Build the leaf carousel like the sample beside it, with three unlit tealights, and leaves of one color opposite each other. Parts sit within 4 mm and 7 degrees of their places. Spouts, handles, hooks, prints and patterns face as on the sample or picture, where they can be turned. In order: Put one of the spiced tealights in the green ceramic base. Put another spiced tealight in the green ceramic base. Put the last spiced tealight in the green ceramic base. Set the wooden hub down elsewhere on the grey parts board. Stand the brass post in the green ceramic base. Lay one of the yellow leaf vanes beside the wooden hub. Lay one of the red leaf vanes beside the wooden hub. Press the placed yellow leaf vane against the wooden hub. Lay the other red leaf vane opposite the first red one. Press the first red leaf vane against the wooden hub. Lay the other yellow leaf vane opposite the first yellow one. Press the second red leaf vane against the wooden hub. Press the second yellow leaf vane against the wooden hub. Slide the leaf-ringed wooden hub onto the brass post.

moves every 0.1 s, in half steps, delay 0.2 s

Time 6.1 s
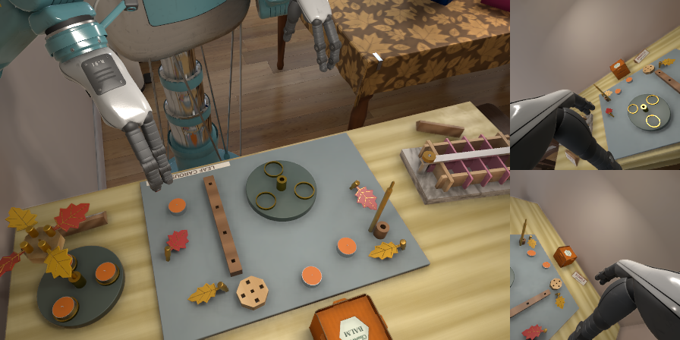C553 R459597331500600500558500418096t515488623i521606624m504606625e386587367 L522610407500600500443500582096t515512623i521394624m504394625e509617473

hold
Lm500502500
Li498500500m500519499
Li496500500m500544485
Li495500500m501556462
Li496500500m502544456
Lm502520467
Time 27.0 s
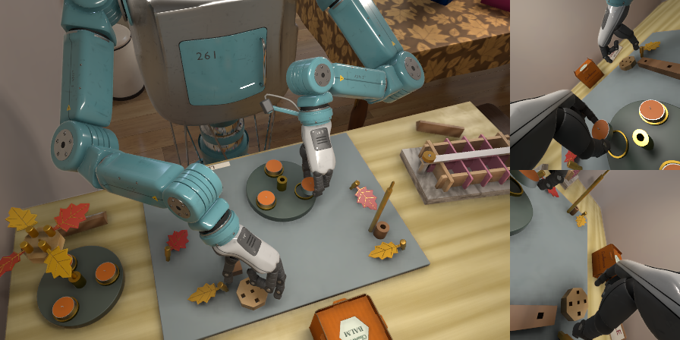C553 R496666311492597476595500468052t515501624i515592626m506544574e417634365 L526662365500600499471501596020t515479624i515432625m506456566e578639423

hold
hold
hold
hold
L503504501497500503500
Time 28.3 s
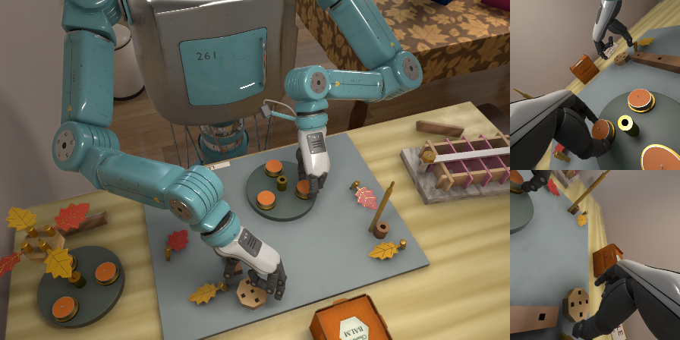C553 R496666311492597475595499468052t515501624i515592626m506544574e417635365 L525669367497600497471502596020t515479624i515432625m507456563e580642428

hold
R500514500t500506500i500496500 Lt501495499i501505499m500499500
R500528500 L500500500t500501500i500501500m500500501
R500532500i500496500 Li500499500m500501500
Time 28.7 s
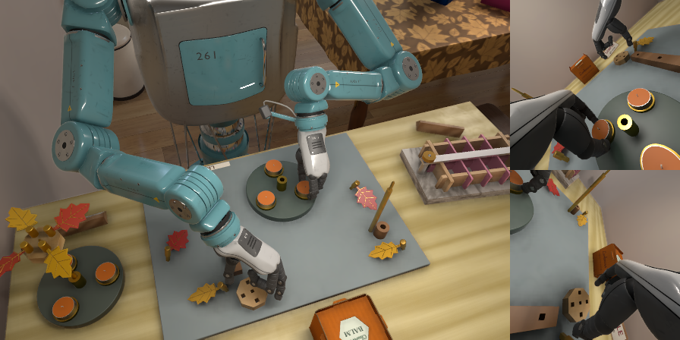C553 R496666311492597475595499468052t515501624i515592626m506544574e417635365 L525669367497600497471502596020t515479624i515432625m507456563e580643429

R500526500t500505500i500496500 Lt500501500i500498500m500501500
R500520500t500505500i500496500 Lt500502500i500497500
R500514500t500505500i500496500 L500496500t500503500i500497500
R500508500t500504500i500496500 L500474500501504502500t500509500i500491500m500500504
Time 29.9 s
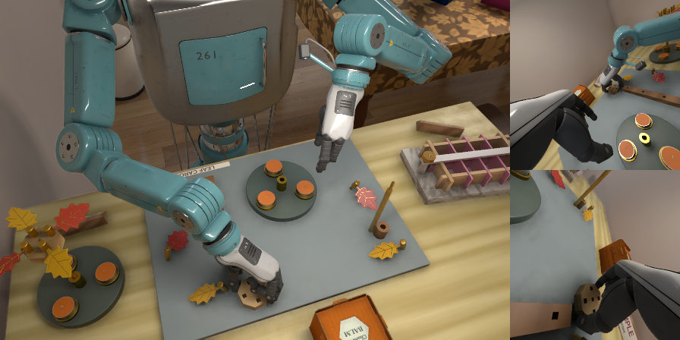C553 R496674311492597475595499468035t515512624i515580626m506544574e417637367 L529635365481598502512500599033t515487624i515420625m506457573e590628426

R500496500t500517498i501484498m500500497 L571408446510554520500
R503482503501502502500m500500497 L583444437508544516500m500500501
R509466507501504502500m500500497 L591480432506532510500
R535464529500508500500t501517498m500500497 L590528434504518505500
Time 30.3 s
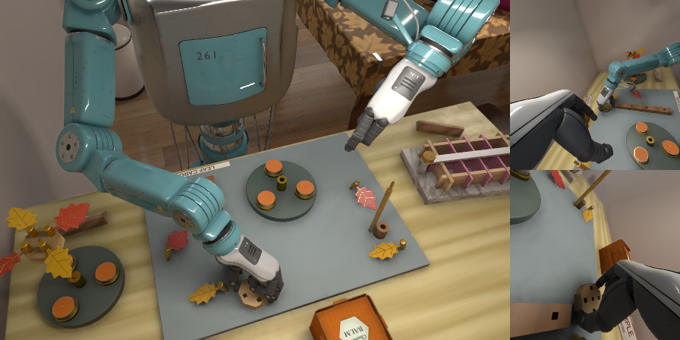C553 R496673311492597475595500468032t515514624i515579625m506544570e417637367 L542614355470594518550500587033t515487624i515420625m506457574e591615420

R563472557500514500500 L582568442501508502500
R580492572500518500500m500500497 L570602453
R580512572500518500500 L553620464
R556530549500512500500m500500497 L534624476
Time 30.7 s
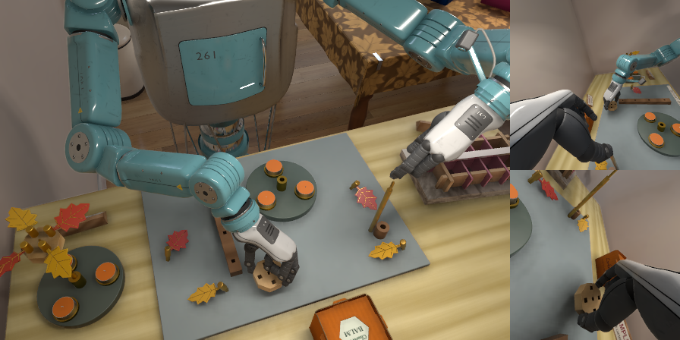C553 R505667319490597476592500461032t515515624i515580626m506544567e422637367 L559620342468592523560501580033t515487624i515420625m506457575e587609412

R526540522500506500500 L518618486
R507530506 L506592498
Rm500501498 L495562504
R498502501 L494532507
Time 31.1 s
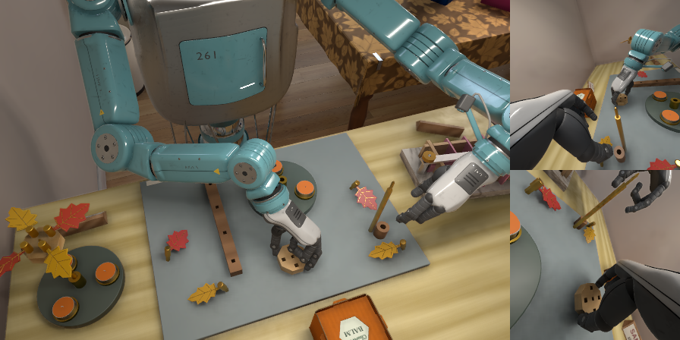C553 R515673327488597477589500454032t515515624i515580626m506544564e432640371 L566645338468592524560500580033t515487624i515420625m506457575e584616412

hold
hold
R500500500
hold
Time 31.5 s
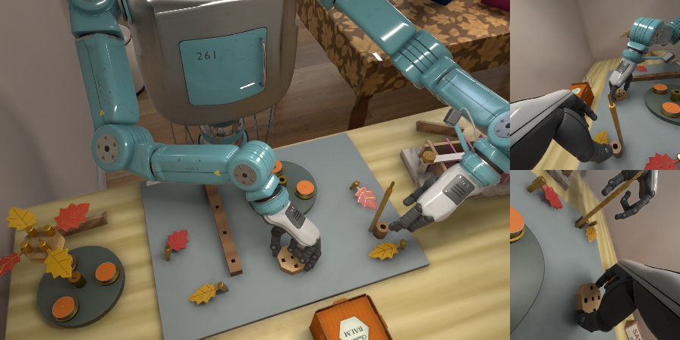C553 R515674328488597477589500454033t515515624i515580626m506545562e432641371 L565651339469592523560500580033t515487624i515420625m506457575e583621413

Rt501510499i501490499 L496502501t500495500i500504500
R500498500t500502500i500498500 L491506506i500505500
Rt500499500i500501500 L487508510t500495500i500505500
Rt500499500i500502500 L484508513t500496500i500505500
Rt500498500i500502500 L483508511t500496500i500505500
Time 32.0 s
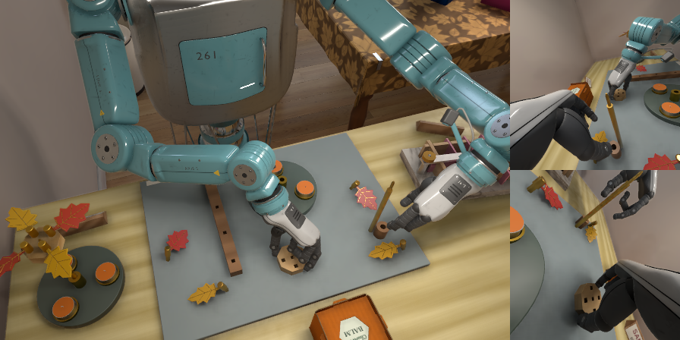C553 R515674328488597477589500454034t515514624i515580626m506545562e432641371 L564652340469592523560500580028t515483624i515424625m506457575e584621414

R502500499500502500500t500498500i500502500 L487510510t500496500i500505500
R500492500500504500500t500492500i500507500m500499503 L488508509t500496500i500505500
R497470499502508499500m500499506 L488508509t500496500i500505500
R486452491507520497500 L490506506t500496500i500505500
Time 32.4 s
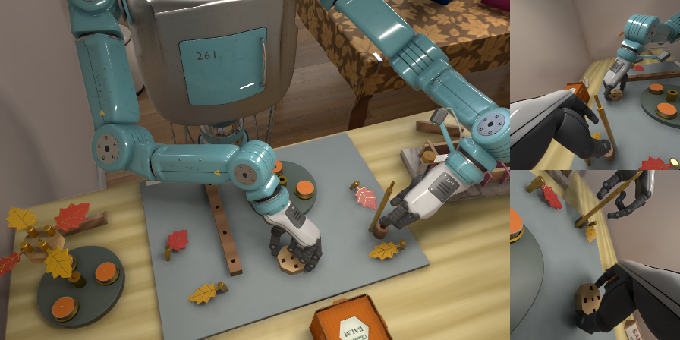C553 R515674328488597477588500453037t514512624i515583626m506545562e432641371 L560653342469592523560500580021t515479624i515429625m507457575e584625417

R461442479514540492500m500500506 L491506506t500496500i500505500
R439446466520558490500m500500506 L493506505t500496500i500505500
R426456460520568486500m500500506 L495504504t500495500i500505500
R422468460521572481500e467492487 L496502501t500495500i500505500
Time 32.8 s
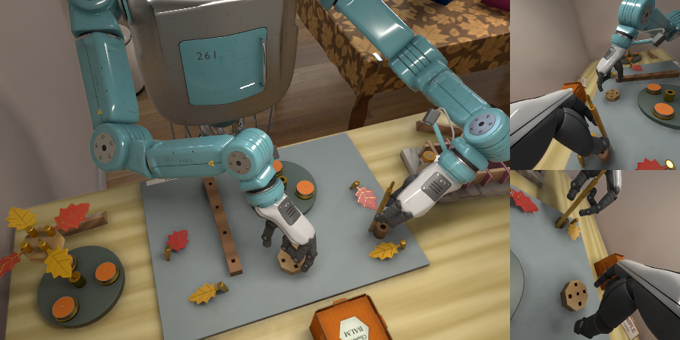C553 R509664325488598487577501436047t515505624i515589626m506544569e432639370 L558655343469592523560500580013t515475624i515435625m507457575e585627419

R417480460518572480500e454490486 Lt500495500i501505500
R417486458513570480500e455498494 Lt500495500i501506500
R418498461511564479500 Lt500495500i501506500
R429512468508552482500 Lt500495500i501506500
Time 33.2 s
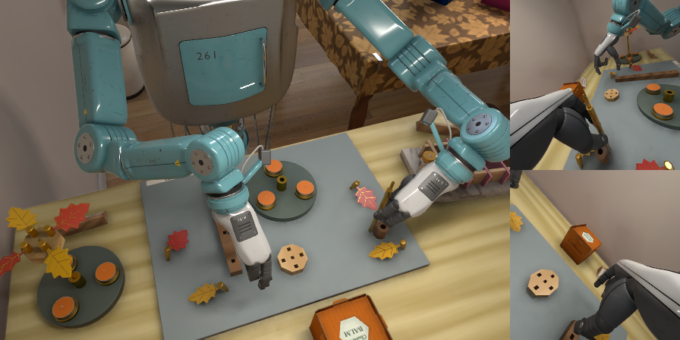C553 R493657317500600504535504407047t515505624i515589626m506544574e425637367 L558655344469592523560500580005t515469624i516441626m507457575e585627419

R453526480504534490500 Lt500497500i501506500
R479528491502518495500 Lt500496499i500504499m500500499
R495518498 Lt501492497i501507496m500500497
Lt501488496i501510495
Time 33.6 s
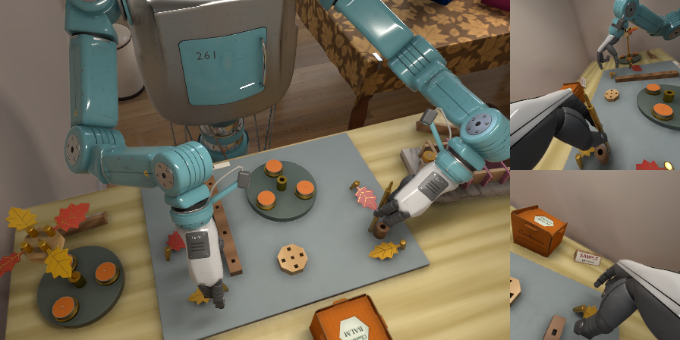C553 R481661312513599508504507400047t515505624i515589626m506544574e418641369 L558655344469592523560500580001t515467625i517445627m507457575e585627419

R500502500498500501500 Lt501489496m500500497
Lt501489497i502511497m500500497
Lm500500497
L500494500i502511496m500500497
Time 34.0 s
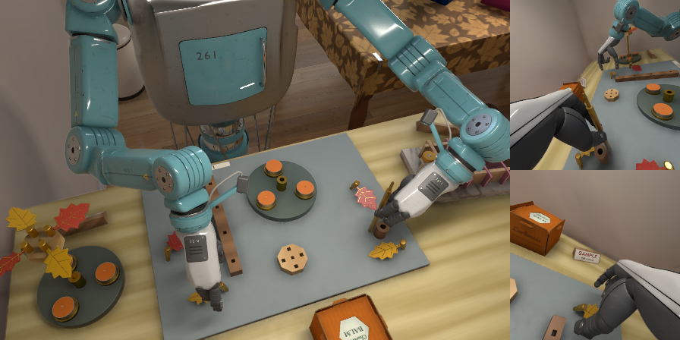C553 R481662311514599507502507400047t515505624i515589626m506544574e418642370 L558655344469592523560500580000t515465624i516445625m507457571e585627419

L498478501
L488460507500502500500m500500497
L464446518500508500500
L442442532500512500500
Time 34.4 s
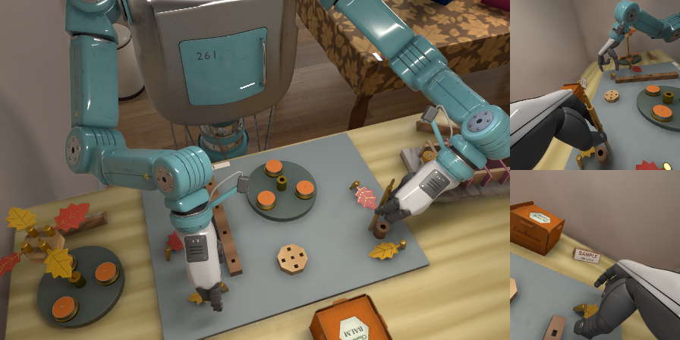C553 R481662311514599507502507400047t515505624i515589626m506544574e418642370 L557653344469592523560500580000t515465624i516446625m507457568e585627419

L421448544500516500500m500500497e504498505
L408460551500520500500e501504502
L403468553501520502500
L399476555503520501500m500499498
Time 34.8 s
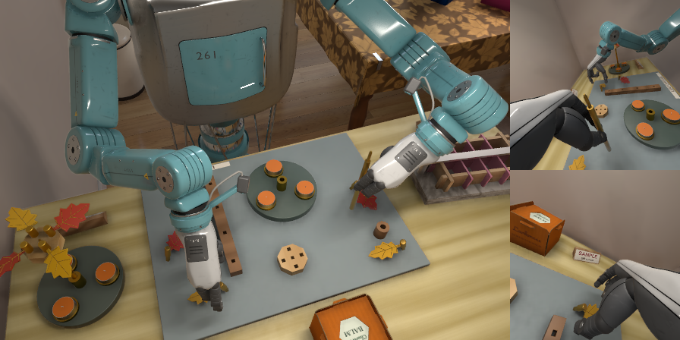C553 R481662311514599507502507400047t515505624i515589626m506544574e418642370 L544642351472592526567500574000t515465624i516446625m507457565e586626419

R500498500 L399482555501520502500
L403490553501518502500
L415502546501514502500
L436516534500510500500
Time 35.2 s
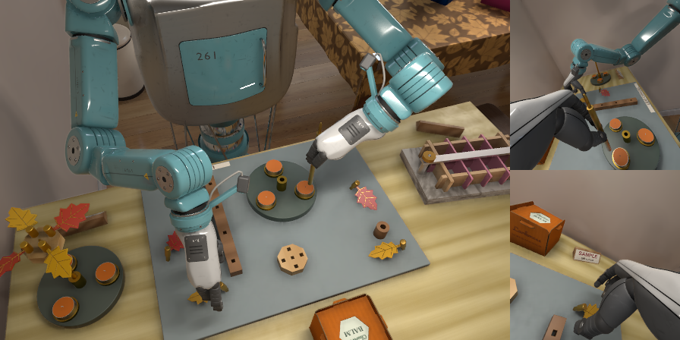C553 R481662311514599507502507400047t515505624i515589626m506544574e418642370 L523637363476592530577500563000t515465624i516446625m507456563e583628418

L464528518500506500500
L490528506501504502500
L500518500
hold
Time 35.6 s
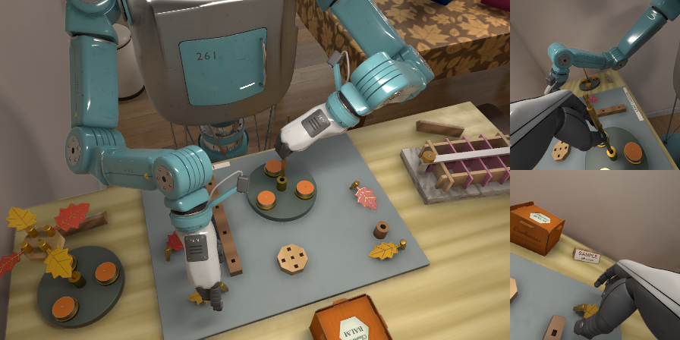C553 R481662311514599507502507400047t515505624i515589626m506544574e418642370 L512641369478592531581500558000t515465624i516446625m507455563e580632417

hold
L500498500
Rt500501500i500499500
Rt500507500i500494500 L500502500501500497500
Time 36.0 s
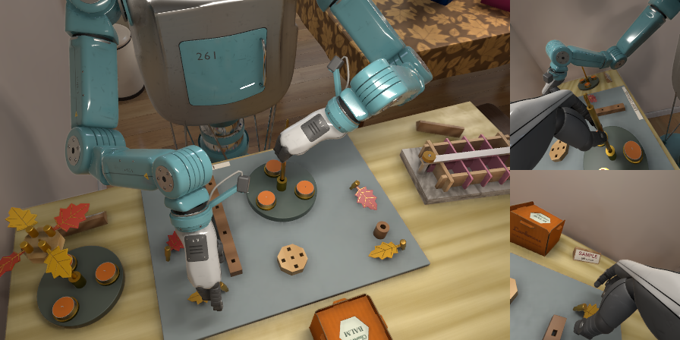C553 R481662311514599507502507400047t515505624i515589626m506544574e418642370 L512643369477592532582500558000t515465624i516446625m507455563e579633418

Rt500511500i500489500 L497506499
Rt500511500i500489500 L497508499
Rt500510500i500489500 L499510498
Rt500509500i500495500
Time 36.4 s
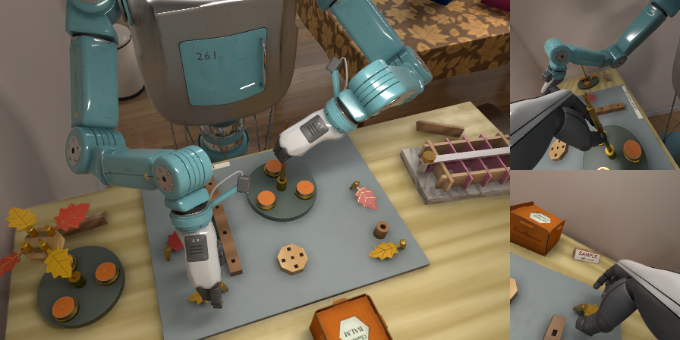C553 R481662311514599507502507400036t515512625i515582626m506544574e418642370 L512643369478592532582499558000t515465624i516446625m507455563e579633417

Rt500503500i500494500 L500502500
Rt501502500
hold
Rt501505499i501494499m500500499
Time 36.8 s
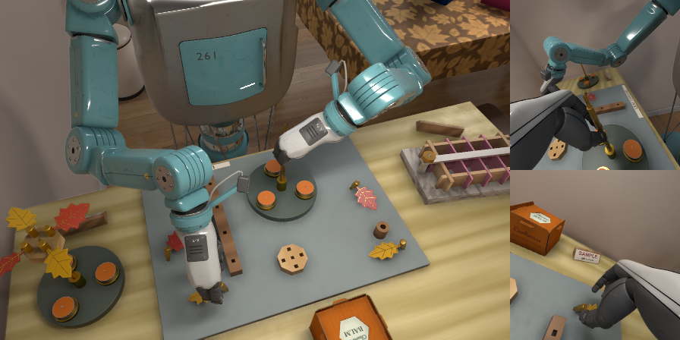C553 R481662311514599507502507400024t515520625i515573626m506544574e418642370 L512645369478592532582499558000t515465624i516446625m507455563e579634418

Rt500501500i500499500m499500500 L500500500
Rt500502500 L500504500
Ri499502500m500500501 L501506502
L503508501
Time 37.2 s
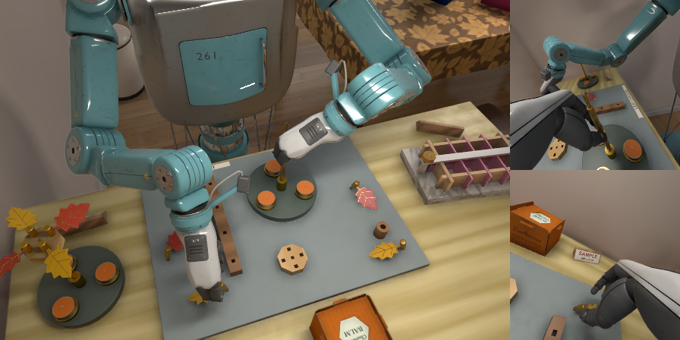C553 R481662311514599507502507400019t516522624i516569625m506544574e418642370 L512645369478592532582499558000t515465624i516446625m507455563e579634418

L500508500
L500510500
L500510500
L500510500
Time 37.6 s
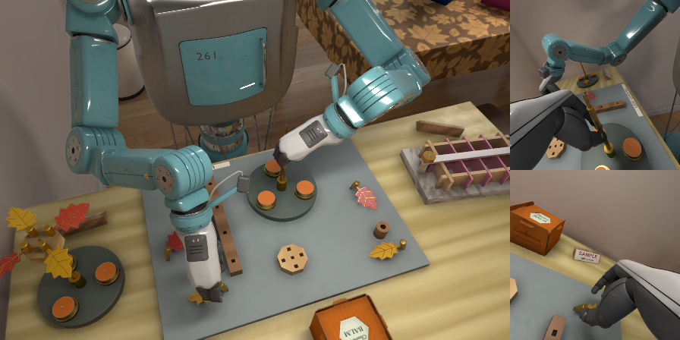C553 R481662311514599507502507400020t515523624i515571625m506544575e418642370 L512647369478592532582499558000t515465624i516446625m507455563e579634418

L500510500
L500510500t502488496
L500510500
L500508500
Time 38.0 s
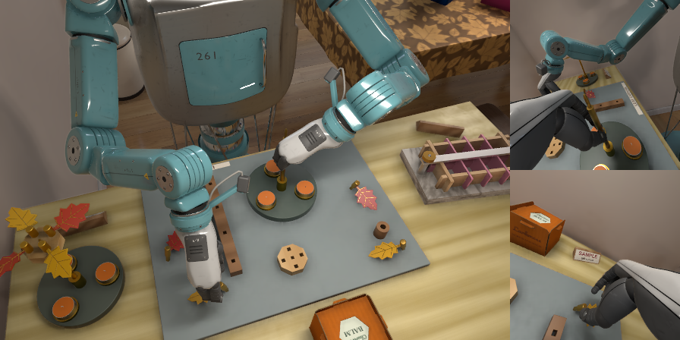C553 R481662311514599507502507400020t515523624i515571625m506544575e418642370 L512649369478592532582499558000t515465624i516446625m507455563e579635419

L500508500
L500510500
L500508500
L500504500
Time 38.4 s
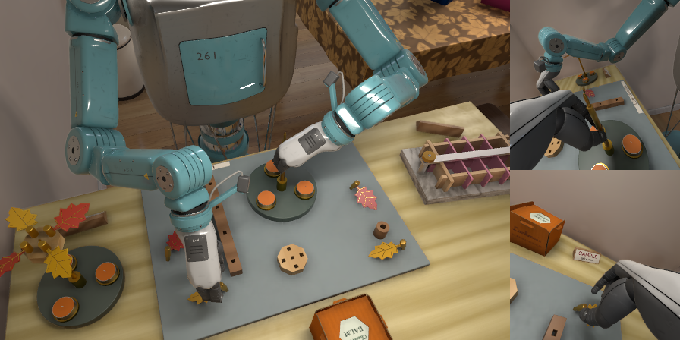C553 R481662311514599507502507400020t515523624i515571625m506544575e418642370 L512651369478592532582499558000t515465624i516445625m507455563e579636420

hold
L500500500
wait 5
R500514500t500502500i500498500 L500498500t501491497i501508497
R499528503t500505500i500496500 Lt500497499i500503499
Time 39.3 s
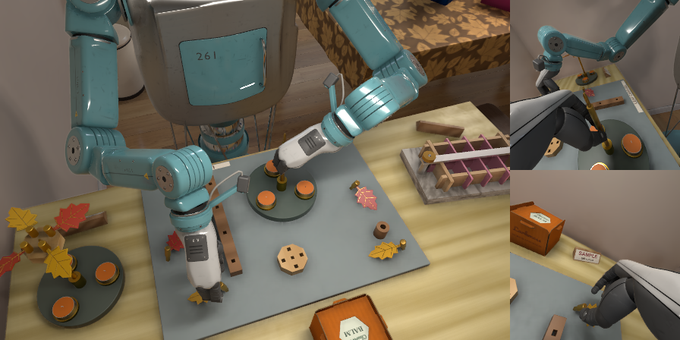C553 R481662311514599507502507400020t515523624i515571625m506544575e418642370 L512652369478592532582499558000t516465624i516445625m507455563e579637420

R499532503502500499500i500496500 Lt500501500i500499500
R499526503t499505500i500495500 Lt500501500i500499500
R501520502t499504500i500495500 Lt500502500i500498500
R500514500t500504500i500495500 L501498497t500502500i500498500
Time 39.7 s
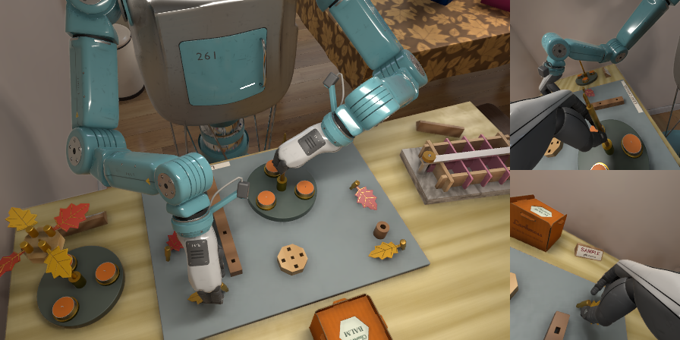C553 R481667312514599508502507400014t516527624i515567625m506544575e417644372 L512651369478592532582499558001t515466624i516444626m507455563e579637420

R500506500t500504500i500495500 L511488485500496500500t500505500i499494500m500500501
Rt500504500i500495500 L521476472499492498500t500510500i499488500m500501505
Rt500504500i501495500 L525468475496476495500t500510500i499487500m500503506
Rt500505500i501495500 L521466487493460492500t500506500m500501507
